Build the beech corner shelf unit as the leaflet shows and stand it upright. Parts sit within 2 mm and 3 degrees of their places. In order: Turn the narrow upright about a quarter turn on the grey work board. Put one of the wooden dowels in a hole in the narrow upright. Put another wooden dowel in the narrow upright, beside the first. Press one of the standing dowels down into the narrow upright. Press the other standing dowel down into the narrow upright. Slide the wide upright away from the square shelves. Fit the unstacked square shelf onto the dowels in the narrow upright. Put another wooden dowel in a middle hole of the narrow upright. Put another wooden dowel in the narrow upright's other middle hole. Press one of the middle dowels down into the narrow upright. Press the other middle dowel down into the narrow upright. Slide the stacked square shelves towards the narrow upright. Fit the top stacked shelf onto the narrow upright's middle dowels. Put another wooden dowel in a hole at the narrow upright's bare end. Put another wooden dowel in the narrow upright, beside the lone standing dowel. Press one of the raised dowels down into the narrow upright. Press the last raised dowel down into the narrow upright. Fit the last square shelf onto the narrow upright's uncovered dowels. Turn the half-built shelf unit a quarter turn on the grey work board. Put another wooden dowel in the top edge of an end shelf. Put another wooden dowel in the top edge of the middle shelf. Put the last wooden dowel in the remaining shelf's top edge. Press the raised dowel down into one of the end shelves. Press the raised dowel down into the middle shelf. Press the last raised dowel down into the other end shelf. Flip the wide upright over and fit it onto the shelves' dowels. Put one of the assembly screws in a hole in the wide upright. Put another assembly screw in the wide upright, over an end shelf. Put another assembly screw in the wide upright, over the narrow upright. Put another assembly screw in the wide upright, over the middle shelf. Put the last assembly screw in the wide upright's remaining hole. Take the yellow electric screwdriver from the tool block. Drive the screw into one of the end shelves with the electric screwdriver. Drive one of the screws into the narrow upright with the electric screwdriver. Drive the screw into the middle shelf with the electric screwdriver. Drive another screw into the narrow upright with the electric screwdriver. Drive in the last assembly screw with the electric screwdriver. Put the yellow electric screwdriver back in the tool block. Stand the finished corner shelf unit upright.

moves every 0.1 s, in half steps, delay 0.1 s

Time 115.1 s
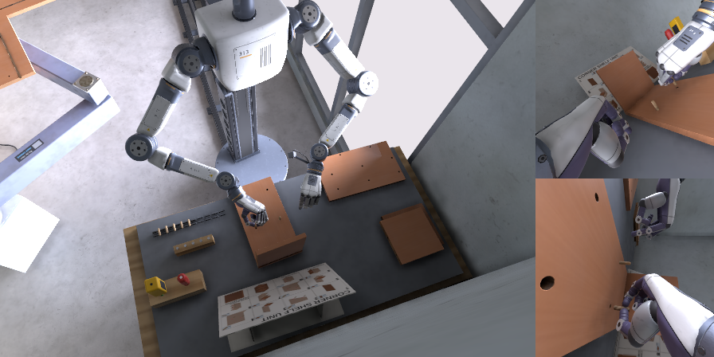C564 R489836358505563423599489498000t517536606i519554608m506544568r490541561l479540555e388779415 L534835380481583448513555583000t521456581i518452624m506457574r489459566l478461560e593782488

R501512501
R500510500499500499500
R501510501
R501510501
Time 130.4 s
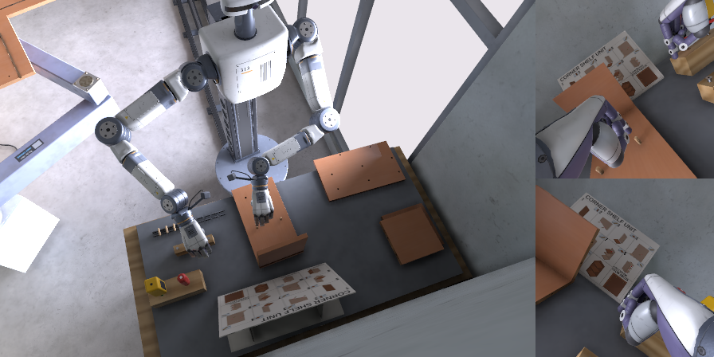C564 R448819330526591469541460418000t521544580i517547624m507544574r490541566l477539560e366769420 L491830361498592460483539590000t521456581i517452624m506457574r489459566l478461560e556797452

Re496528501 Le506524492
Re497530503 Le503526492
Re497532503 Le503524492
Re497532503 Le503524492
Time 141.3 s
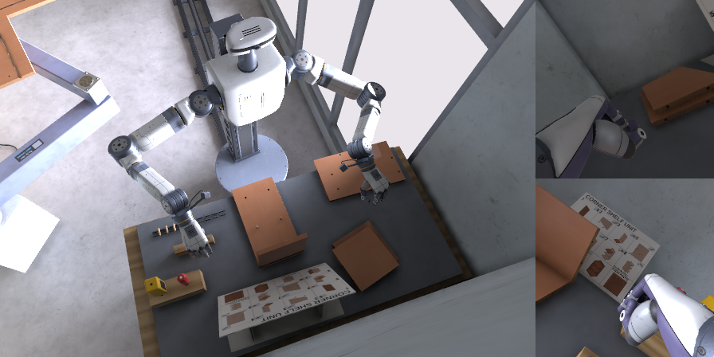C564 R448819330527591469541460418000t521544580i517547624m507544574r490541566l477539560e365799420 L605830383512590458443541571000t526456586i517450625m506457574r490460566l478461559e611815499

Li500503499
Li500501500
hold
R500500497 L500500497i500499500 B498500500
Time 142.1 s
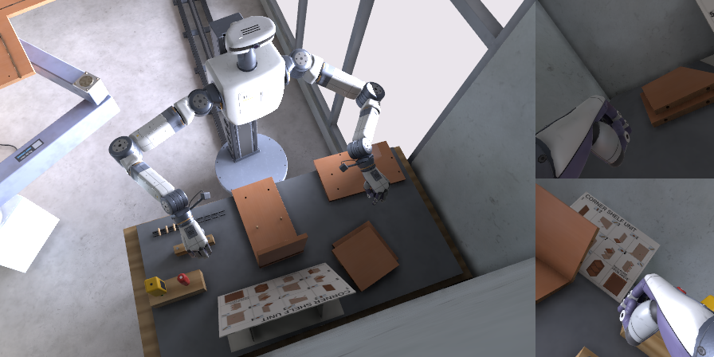C564 R448820330527591469542460418000t521544580i517547624m507544574r490541566l477539560e366801420 L605830383512590458443541571000t521456580i517452624m506456574r490460566l478461560e610815499

R507498476 L507500476i500501500 B487502500
R507500473 L507498473i500499500 B486502500
R508500470 L508500470 B485502500
R510502470 L509500469 B485502500
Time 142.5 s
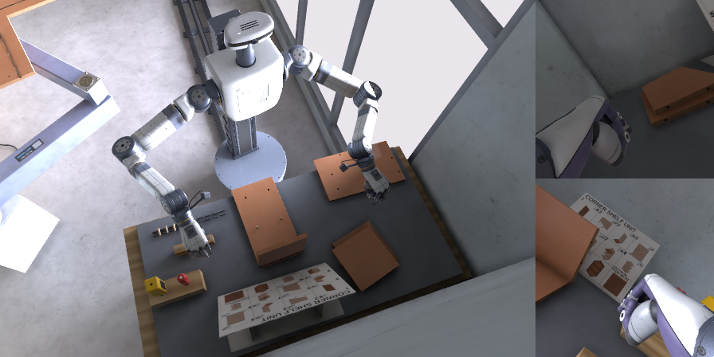C564 R448819330527591469542460418000t521544580i517547624m507544574r490541566l477539560e368803422 L604830383512590458443541571000t521456580i518454624m506456574r490460566l478461560e606815500

R512500469 L512500469 B484502500
R510498470 L510498470i500498501 B485502500
R509500472 L509500472 B485503500
R507500473 L509500475 B487503500
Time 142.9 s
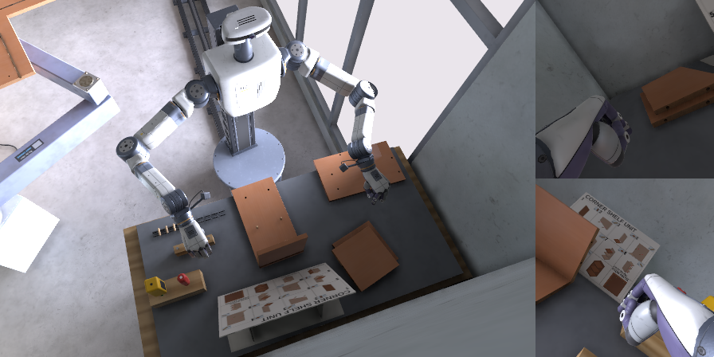C564 R448819330527591469541460418000t521544580i517547624m507544574r490541566l477539560e371806423 L605830383512590458443541571000t521456580i518453624m506456574r490460566l478461560e602815501

R509500478 L509502478 B488502500
R506500480 L506500480 B490501500
R503502483 L503500483e496492490 B492501500
R503502489 L502498490 B495501500
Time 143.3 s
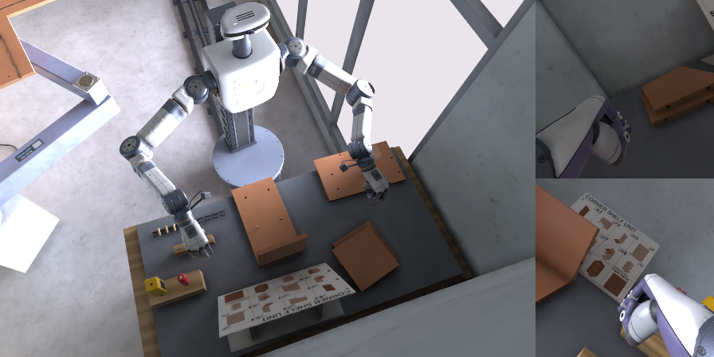C564 R448819330527591469541460418000t521544580i517547624m507544574r490541566l477539560e373807425 L605830383512590458443541571000t521456580i518452625m506456574r490460566l478461560e599814502

L503500494
hold
hold
R499500499
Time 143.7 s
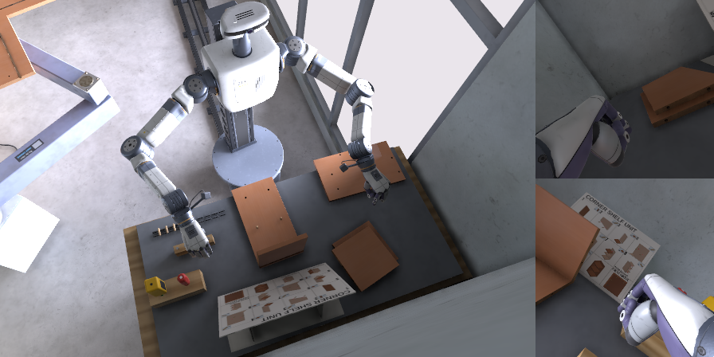C564 R449820330527591469541460418000t521544580i517547624m507544574r490541566l477539560e373807425 L605830383512590458443541571000t521456580i518452625m506456574r490460566l478461560e598813502

hold
hold
hold
hold
R520502517500500497500 L499494490491502503500
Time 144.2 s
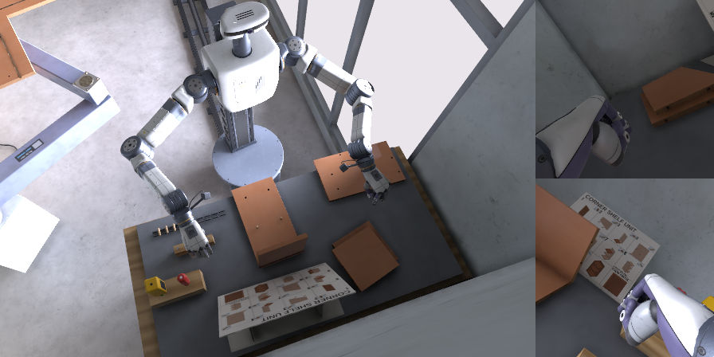C564 R449819330527591469541460418000t521544580i517547624m507544574r490541566l477539560e374807425 L605830383512590458443541571000t521456580i518452625m506456574r490460566l478461560e598813502

R546504533499498496500 L498492477480506505500
R583508542499496493500 L496502459469512508500
R612512541499496490500 L497520450463514508500
R629514542500496489500 L496538465473510507500
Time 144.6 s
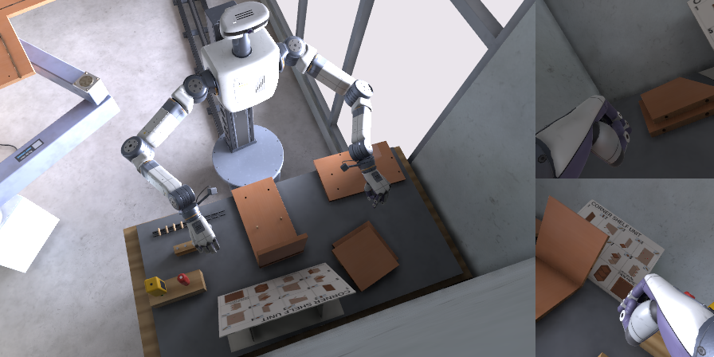C564 R461820337531590469541458419000t521544580i517547624m507544574r490541566l477539560e377810423 L604829376506582444445550567000t521456580i518452625m506456574r490460566l478461560e597819501

R632514542500496489500 L497546486487504504500
R631514543499496487500e567534469 L500530497
R629512544499496487500
R631512543497496489500
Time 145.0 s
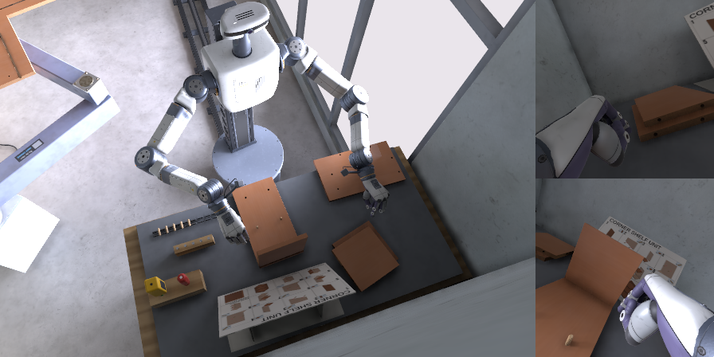C564 R488823346539587470539454420000t521544580i517547624m507544574r490541566l477539560e391818417 L604836373502577436446554564000t521456580i518452625m506456574r490460566l478461560e595824501

R629512542497496489500
R629514542499496487500
R629514542499496487500e596534487
R628514543497496489500e599530493
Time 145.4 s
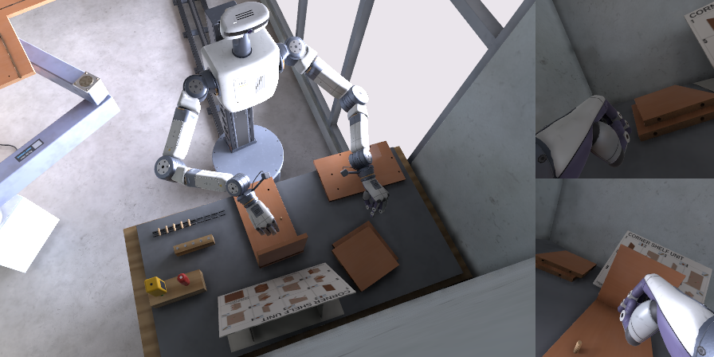C564 R515826355548583470538450422000t521544580i517547624m507544574r490541566l477539560e411826413 L604836372502577436446554564000t521456580i518452625m506456574r490460566l478461560e595824501

R628512540497496489500e603528497
R630518528500496489500e610526505
R623522503499496490500e609516509
R598528455499498493500e595498506
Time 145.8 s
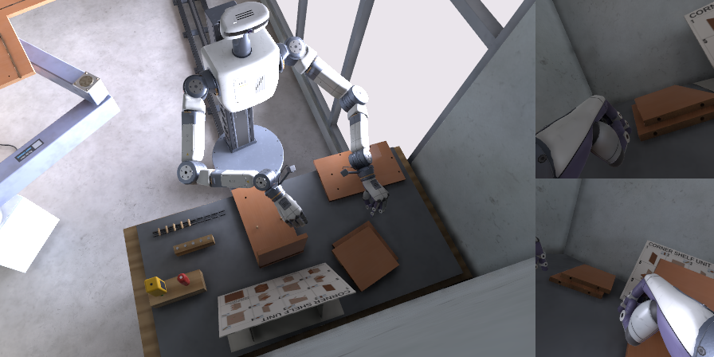C564 R543829362555579472536447423000t521544580i517547624m507544574r490541566l477539560e433831414 L604836373502577436446554564000t521456580i518452625m506456574r490460566l478461560e595824501

R566536411499500496500e578478500
R538534399e562470498
R521524418
R509512455
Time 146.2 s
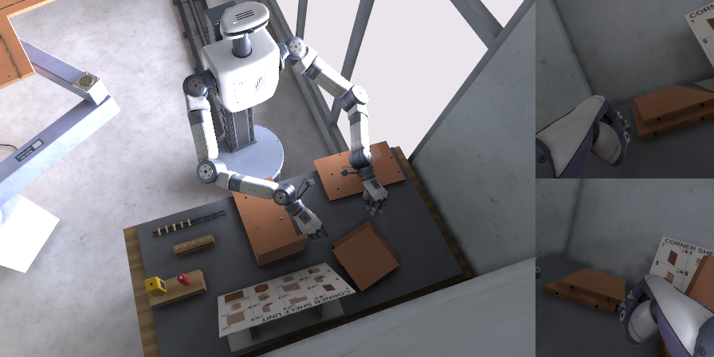C564 R556835347557577472535446423000t521544580i517547624m507544574r490541566l477539560e447825414 L604836372502577436446554564000t521456580i518452625m506456574r490460566l478461560e595824501

R500502483
hold
hold
hold
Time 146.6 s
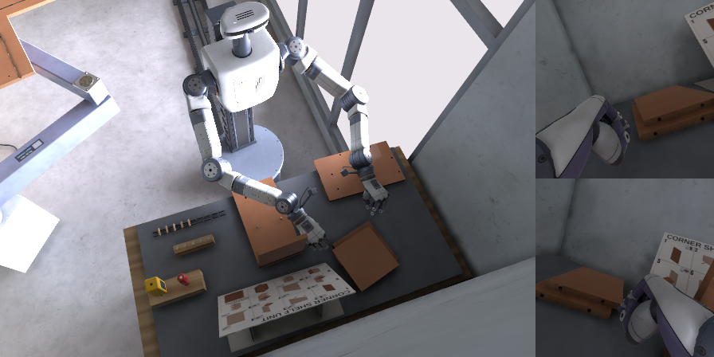C564 R557836343557577471535446424000t521544580i517547624m507544574r490541566l477539560e448825414 L603836373502577436446554564000t521456580i518452625m506456574r490460566l478461560e595824501

hold
R504516493 L503516494
R510530487 L507530487
R516540485 L506538483
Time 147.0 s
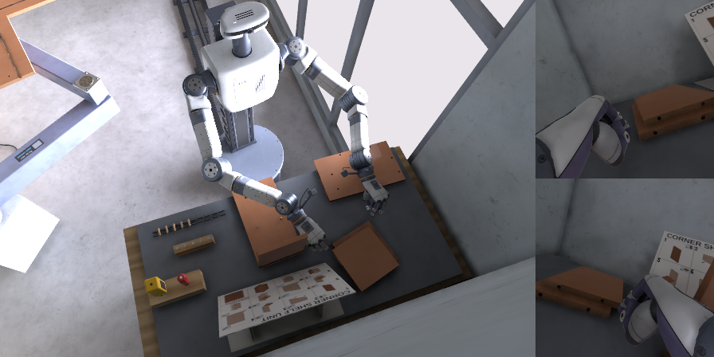C564 R558839342557577471535446424000t521544580i517547624m507544574r490541566l477539560e450825415 L604839371502577436446554564000t521456580i518452625m506456574r490460566l478461560e594825500

R517532489 L505534482
R518520499 L493522484
R520506506 L485506484
R521500510 L480498486
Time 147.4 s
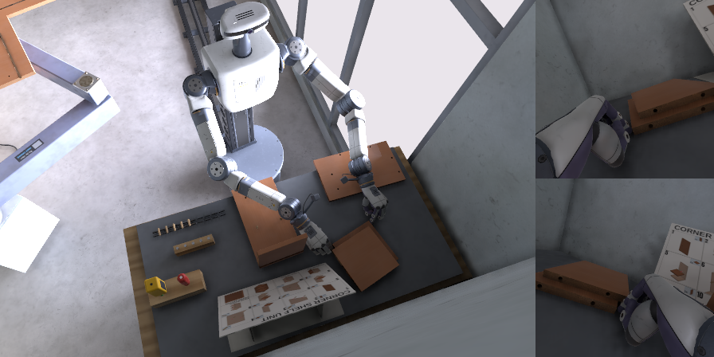C564 R562844341557577471535446424000t521544580i517548624m507544574r490541566l477539560e455826417 L603844368502577436446554564000t521456580i518452625m506456574r490460566l478461560e591827497

R520498512 L482498487e493494487
R518498524503500500500 L480498497501504501500
R516498540507502502500i500499500 L481498510504508504500i500501500
R512496558510504504500 L481496524507510507500
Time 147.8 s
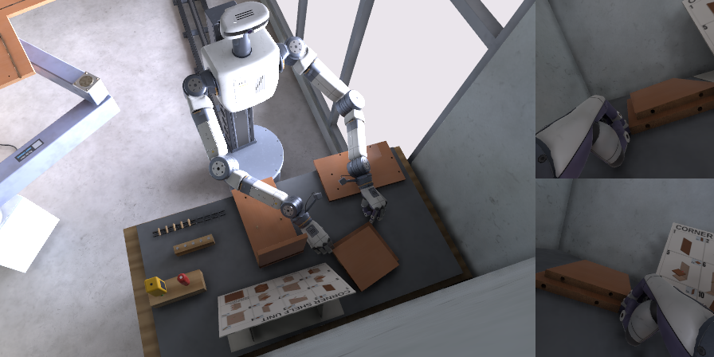C564 R562844343554579471533448421000t521544580i516553626m507544574r490541566l477539560e456827418 L603844369502579438446553565000t521456580i516447626m506456574r490460566l478461560e592825498

R510494571511506506500 L481494535511512509500
R506494581513508504500 L481494544511516509500i501508498
R504494588514508503500i501493498e490522507 L479496548511518509500i501509497
R503496589513510504500i501492498e494520508 L477496551511518509500i502510497
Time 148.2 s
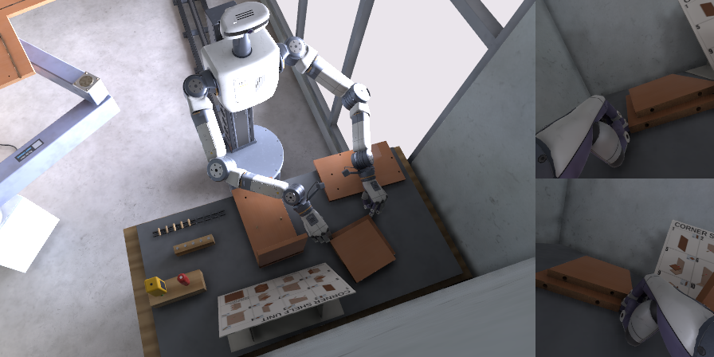C564 R560844356549583474529456415000t521544580i516553626m507544574r490541566l477539560e452832419 L603844378494583445448544573000t521456580i516448626m506456574r490460566l478461560e598821506

R504496591511510503500i502491497e500520511 L475496552510518507500
R506496592510508502500 L475498552508518506500i501507498
R507498591507508502500i502491497 L477498551507518504500
R509498578506506500500i502491497 L475500541504516504500i501508497
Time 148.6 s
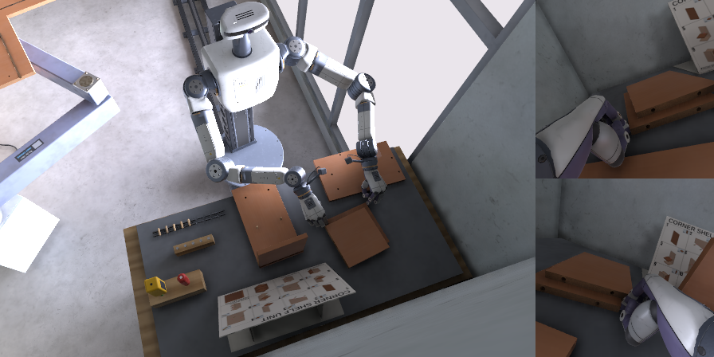C564 R557844371543586474521462410000t521544580i516554626m507544574r490541566l477539560e452836421 L602844390487587452454538580000t521456580i517450625m506456574r490460566l478461560e604817516

R506498561506504500500i502489497 L478500529501514504500
R498496538i502487496 L488498517
R488494517 L500496508i502509497
R472486500i502487496 L501488504
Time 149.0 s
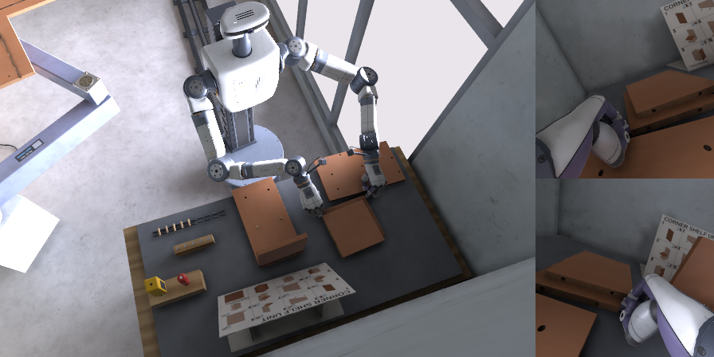C564 R555844378543587475519464409000t521544580i517547624m507544574r490541566l477539560e451839422 L602844395483587453458537583000t521456580i518455624m506456574r490460566l478461560e606815521

R458478485499498499500i502490496e459494484 L501478499i501505498
R465478458496498499500i500499499e468484481 L500476472499500499500
R487480432i499503501e490474481 L504478438496500499500i500501500
R514490414497500500500i499505502e517468486 L514490414496500499500i499497501
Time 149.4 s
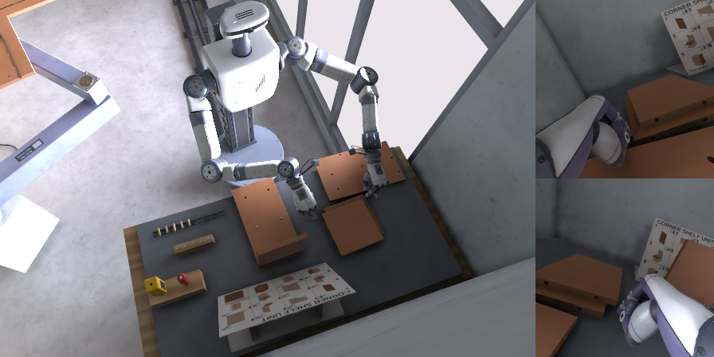C564 R549839371544586474520462410000t521543581i518543623m507544574r490541566l477539560e446836419 L602839389483586452459538583000t521456580i518458623m506456574r490460566l478461560e604814515

R528496406i499505502 L527498407i499496501
R535498407496500499500 L530500407497500500500i499498501
R533498410 L530498410496500499500
R527500424 L525498423
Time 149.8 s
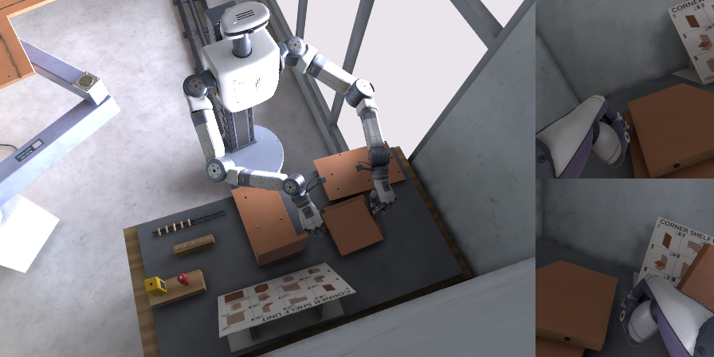C564 R556839351544585472520460410000t521544580i517548625m507544574r490541566l477539560e455828418 L608838370482585450459540582000t521456580i518454624m506456574r490460566l478461560e595812496

R519500442497500497500 L521502441i500498501
R510498470 L513500468499498499500
R504498490
hold
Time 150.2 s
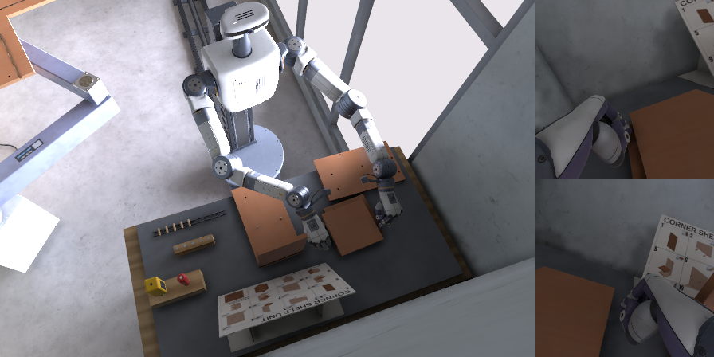C564 R559839343545585471520459411000t521544580i517548625m507544574r490541566l477539560e460824418 L611838362483585450459540582000t521456580i518453624m506456574r490460566l478461560e587810485

hold
R513504502500496500500 L497504503500494500500
R523508500500492500500 L490508504500492500500e515494516
R525506503 L486508503500494500500
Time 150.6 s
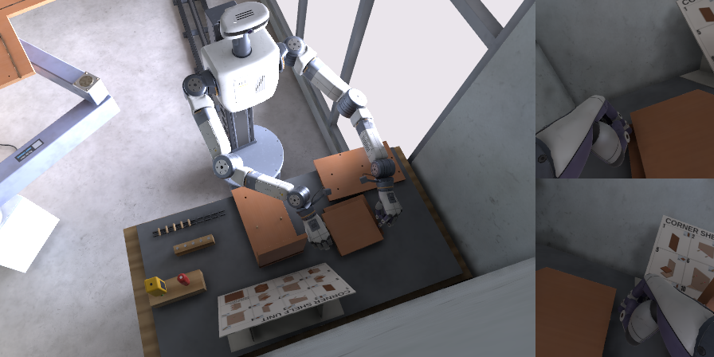C564 R561839344546585473522459411000t521544580i517548625m507544574r490541566l477539560e461823419 L610839363485585449457541580000t521456580i518453624m506456574r490460566l478461560e589810487

R520502506 L483502497
R517500506 L482500495
R518500507i500499500 L478500491
R525500512500498500500 L472500488
